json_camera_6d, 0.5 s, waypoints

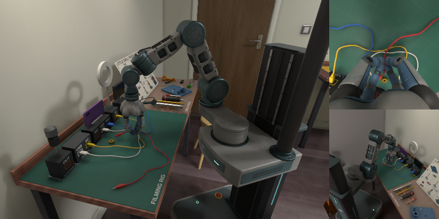R -139 96 921, -1 89 46, -53 39 -76, 2, tips 0 -10 159, 12 0 159, 0 10 159, -11 0 159. Base. Camera 1361, 0 -89 -46
{"arm": {"position": [-0.139, 0.096, 0.921], "rotation": [0.850, 0.247, -0.465, -0.526, 0.387, -0.757], "gripper": 0.002, "thumb": [0.000, -0.010, 0.159], "index": [0.012, 0.000, 0.159], "middle": [0.000, 0.010, 0.159], "ring": [-0.011, 0.000, 0.159]}, "base": [0.000, 0.000, 0.000]}

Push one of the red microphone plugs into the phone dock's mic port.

{"arm": {"position": [-0.125, 0.116, 0.932], "rotation": [0.861, 0.233, -0.452, -0.508, 0.395, -0.766], "gripper": 0.000, "thumb": [0.000, 0.003, 0.152], "index": [-0.008, 0.000, 0.148], "middle": [0.000, -0.008, 0.148], "ring": [0.007, 0.000, 0.148]}, "base": [0.000, 0.000, 0.000]}
